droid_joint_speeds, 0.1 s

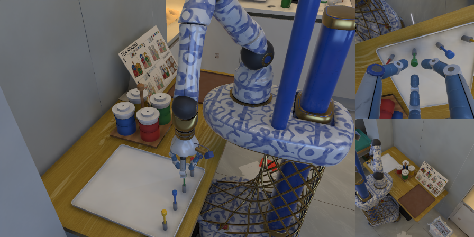R joints -49 37 22 124 -33 24 54, 200 346 848, 1 0 -100, 72 69 1, 30, tips 0 -23 147, 20 12 146, -20 11 147. Torso joints 572. Base. Camera -36 970 1558, 30 -74 -60, -93 -37 -1

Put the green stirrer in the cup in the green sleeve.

[-0.14, 0.18, -0.17, -0.04, -0.11, -0.17, 0.10, 0.79, 0.000, 0.000, 0.000, 0.000, 0.000, 0.000, 0.000, 0.000, 0.000, 0.000, 0.000, 0.000, 0.00]
